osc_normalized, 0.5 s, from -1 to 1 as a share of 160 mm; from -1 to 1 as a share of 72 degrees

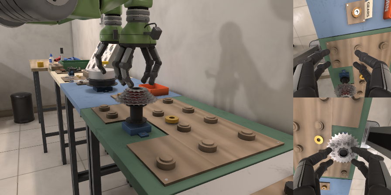R 366 0 138, 0 0 -100, -99 -12 0, 49, tips 18 -33 146, 18 32 147, -18 33 146, -18 -33 147. L 381 220 142, 0 0 -100, 98 -19 0, 62, tips 18 39 146, 18 -39 147, -18 -39 147, -18 39 147. Base. Camera 104 -527 245, 47 85 -25, 88 -48 1

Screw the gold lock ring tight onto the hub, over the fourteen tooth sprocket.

[0.469, -0.030, -0.003, -0.003, -0.002, 0.277, 0.42, 0.000, 0.027, -0.006, 0.000, -0.035, -0.007, 0.000, -0.028, -0.007, 0.000, 0.037, -0.007, 0.003, 0.001, -0.001, 0.000, 0.000, 0.000, 0.00, 0.000, 0.000, 0.000, 0.000, 0.000, 0.000, 0.000, 0.000, 0.000, 0.000, 0.000, 0.000, 0.000, 0.000, 0.000]
